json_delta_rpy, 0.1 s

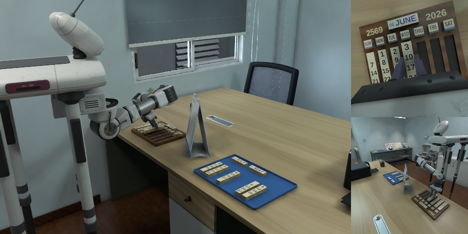R 613 492 809, 45 12 -88, 25 -97 0, 25. Base. Camera 64 -1351 1558, 33 88 -34, 93 -36 -3

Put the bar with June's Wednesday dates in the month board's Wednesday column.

{"arm": {"grip": 0.17}}
